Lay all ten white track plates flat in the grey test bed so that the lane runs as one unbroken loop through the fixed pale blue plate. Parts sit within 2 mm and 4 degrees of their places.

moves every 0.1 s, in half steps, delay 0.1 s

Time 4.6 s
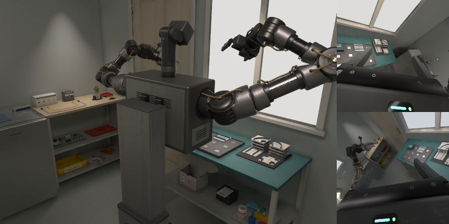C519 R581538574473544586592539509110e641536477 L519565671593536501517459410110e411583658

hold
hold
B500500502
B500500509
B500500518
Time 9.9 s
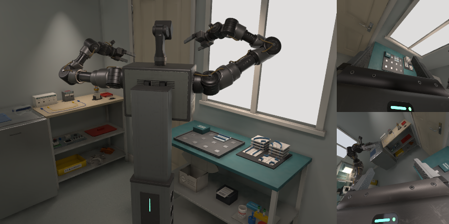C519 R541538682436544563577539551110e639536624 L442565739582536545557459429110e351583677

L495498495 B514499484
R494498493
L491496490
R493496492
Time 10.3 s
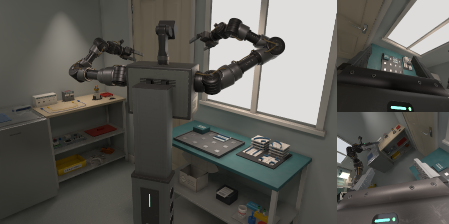C519 R548539686440544567579539546110e642536622 L452566749584536540553459426110e358583692

hold
L505502503
hold
hold
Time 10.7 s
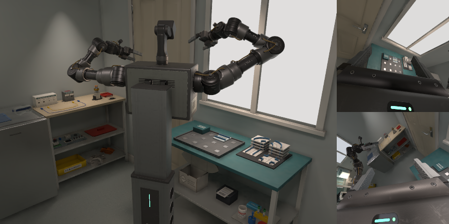C519 R547538685440544567580539546110e642536622 L451565747584536540553459425110e358583691

hold
hold
hold
B500500500 E499500
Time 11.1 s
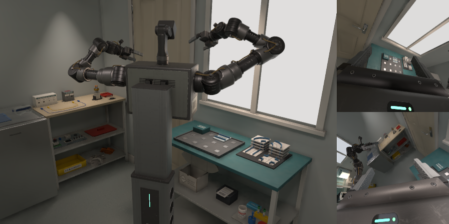C519 R547538685440544567580539546110e642536622 L451565748584536540553459425110e358583691

E486505
E459514
E426526
E401534
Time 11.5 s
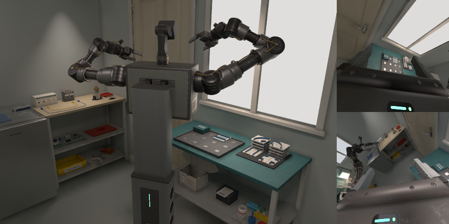C519 R547538685440544567580539546110e642536622 L451565748584536540553459425110e358583691

E394537
E408532
E439521
hold
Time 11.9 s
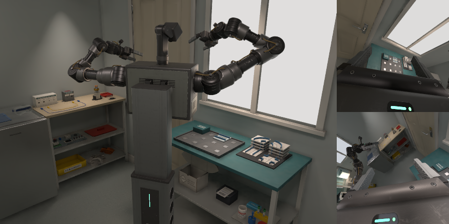C519 R547538685440544567580539546110e642536622 L451565748584536540553459425110e358583691

hold
hold
hold
hold
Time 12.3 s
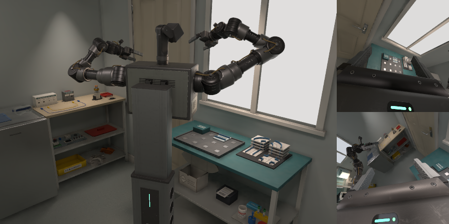C519 R547538685440544567580539546110e642536622 L451565748584536540553459425110e358583691

hold
R515512497498502499460
R532528495498504496460
R553546492498508493460
R569558489498510493460
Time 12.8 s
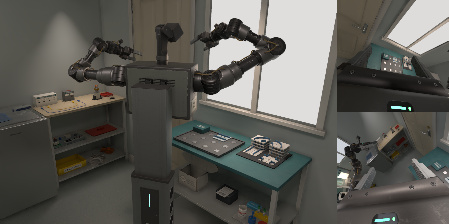C519 R550541685441545568581538545093e644538620 L451565748584536540553459425110e358583691

R578568487496510492460
R585576487495512491460
R588580487493514489472
R583578488495512491500
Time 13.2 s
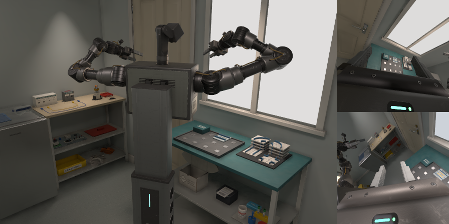C519 R566555682449550571586534537035e650549608 L451565748584536540553459425110e358583691

R562558491496508492500
R541538495497506495500e505520460
R528526497497506497500e502506460
R525524498498504496500e497496453
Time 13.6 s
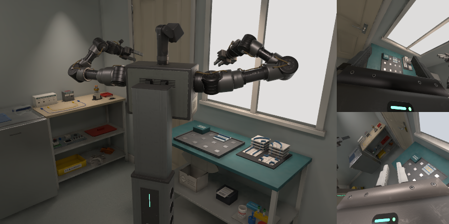C519 R580568680457554572590531531022e653559597 L451565748584536540553459425110e358583691

R527526496498504496500e495494452
R529526493497504497500e496502461
R540538492497506497500e497516459
R556552492497508495500e497530459
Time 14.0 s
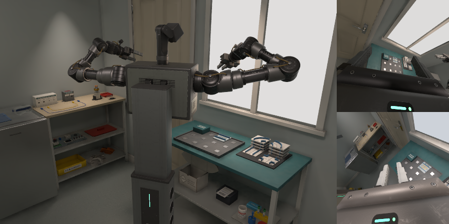C519 R585573680461556573592529527022e652559587 L451565748584536540552459425110e358583691

R566564489495510493500
R573574487494510492500
R580580488494512492500
R583582488492512491500
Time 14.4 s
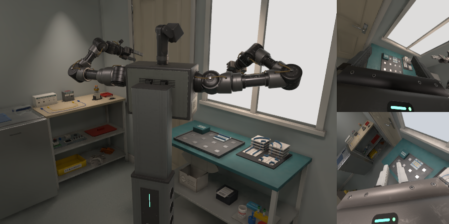C519 R599586677468560573594526521022e652568579 L451565748584536540553459425110e358583691

R584584486492512491500
R584584486494514492500
R584586486494514492500e487552466
R581584486492512491500e487544469
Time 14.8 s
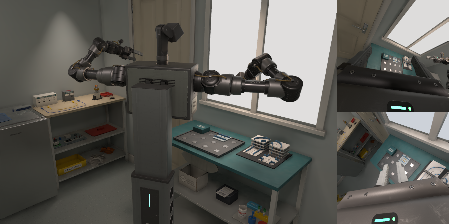C519 R617604675478565572597521511022e651581570 L451565748584536540553459425110e358583691

R581586486492512491500e488536474
R581586486491512492500e487530471
R582586485492512494500e488528480
R581584486492512494500
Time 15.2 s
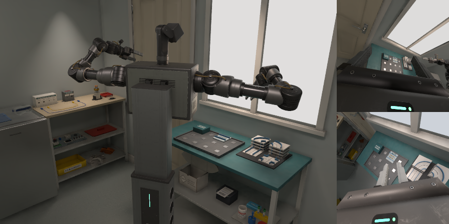C519 R634622672487570570599516501022e648589565 L451565748584536540553459425110e358583691

R581588486492514494500
R578586487494514492500
R580586485492512494500e503478500
R578586487492512494500e510462510
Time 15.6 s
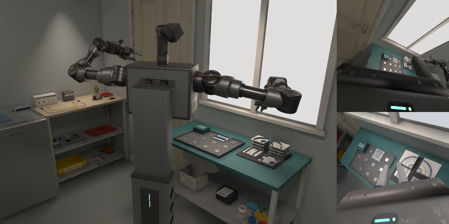C519 R651641669497574567599512492022e646592562 L451565748584536540553459425110e358583691

R578588487492512494500e513460521
R577586488492512494500e516470534
R577586488492512494500e523472547
R576586490492512494500e520480558
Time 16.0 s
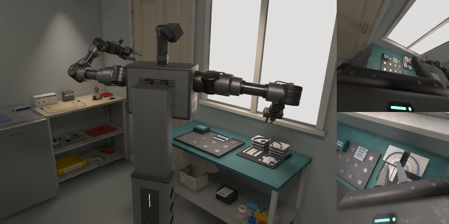C519 R668660665505579562598507483022e649584566 L451565748584536540553459425110e358583691

R574588488491512495500e519494565
R568578493494510495500e514504565
R559572494495510496500e512512561
R542558496497508497500e506518549
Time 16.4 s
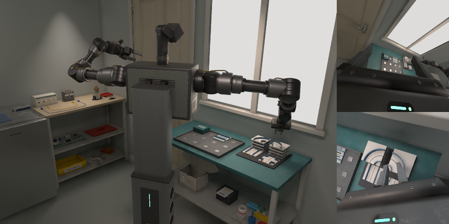C519 R683678663513582556597502475022e653582579 L451565748584536540553459425110e358583691

R527544499e504522537
R513530500498502499500e502518525
R503520500
R499508502
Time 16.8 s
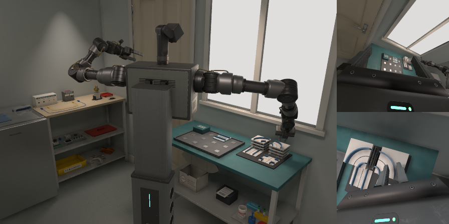C519 R690688662516583553596500472022e654586587 L451565748584536540553459425110e358583691

hold
hold
hold
hold
R500512500
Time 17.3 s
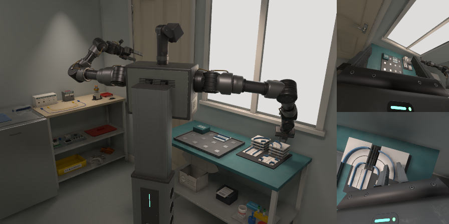C519 R690689662516583553596500472022e654587588 L451565748584536540553459425110e358583691

R500524500
R499528502500500503500
R500526500
R498520499500500500500
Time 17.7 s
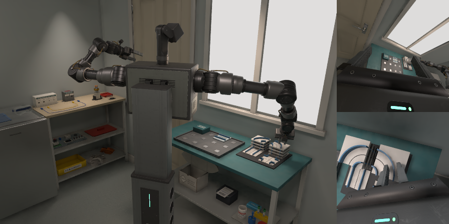C519 R690693662516583554596500472022e654588590 L451565748584536540553459425110e358583691

R500512500
hold
hold
R500500500
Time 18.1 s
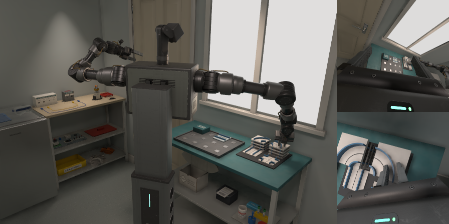C519 R690696662515583554596500472022e654590592 L451565748584536540553459425110e358583691

R500500500500500500478
hold
hold
hold
hold
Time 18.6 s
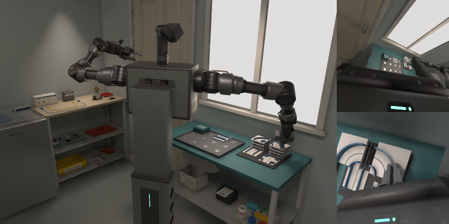C519 R690696662515583553596500472005e654590592 L451565748584536540553459425110e358583691

hold
hold
hold
R500482500
R493464502
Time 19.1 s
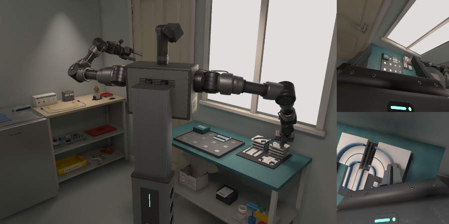C519 R690696662515583553596500472004e654590592 L451565748584536540553459425110e358583691

R471454510
R447452521
R422462532
R406474539
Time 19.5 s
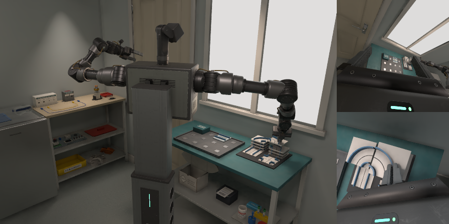C519 R685688664516583553596500472004e654586586 L451565748584536540553459425110e358583691

R400484540
R400486542
R402488541
R399490541e504502542
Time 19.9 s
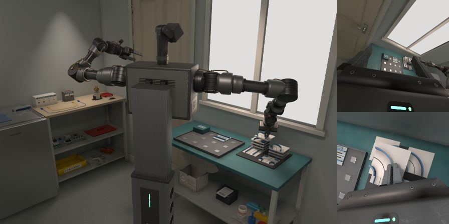C519 R665684672516583553596500472004e654585587 L451565748584536540553459425110e358583691

R399494541
R398496543
R399500541
R399502541
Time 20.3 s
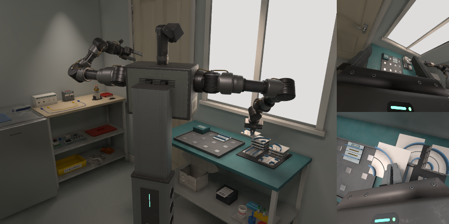C519 R643682681516583553596500472004e655586597 L451565748584536540553459425110e358583691

R403512539
R403524539e483526600
R404534538e476530605
R406538539
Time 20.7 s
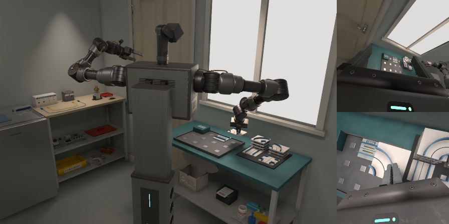C519 R622685690516583553596500472004e653591615 L451565748584536540553459425110e358583691

R407542538
R407542538
R417540532
R427538528
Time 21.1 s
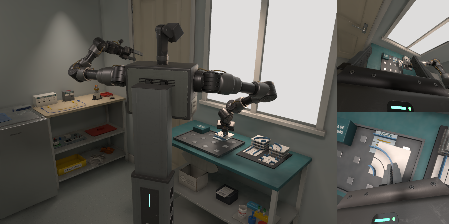C519 R602693698516583553596500472004e644601636 L451565748584536540553459425110e358583691

R440532523e455532558
R455526517
R476518511
R489514504
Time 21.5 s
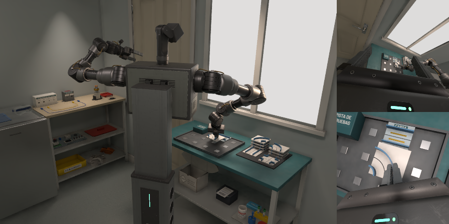C519 R589701703516583553596500472004e635608649 L451565748584536540553459425110e358583691

hold
hold
R501500498
hold
